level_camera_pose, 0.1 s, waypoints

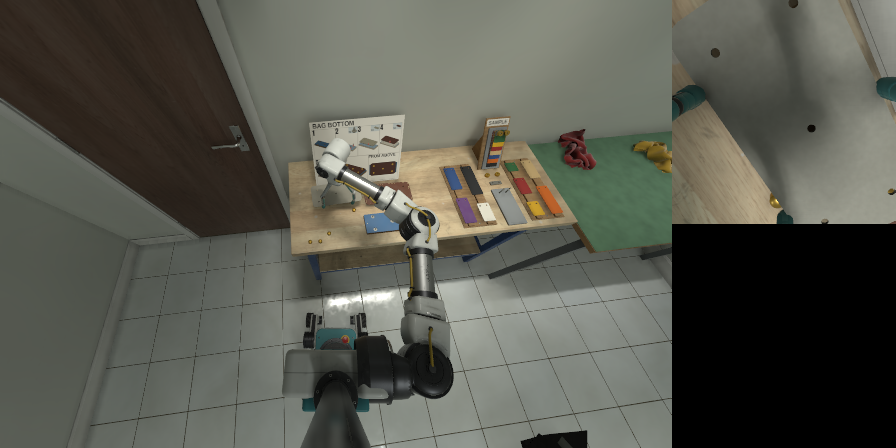R 3 887 566, 0 100 1, 78 0 63, 146, tips 0 -76 201, 75 42 199, -65 39 201. Base. Camera 1781, 0 90 44, 100 0 0
R501722392500600501578500563146t500500500i500500500m500500500 B500500500

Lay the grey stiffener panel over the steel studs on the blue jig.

R525720379500600500578500563128t500505501i481490503m510494502 B499500500
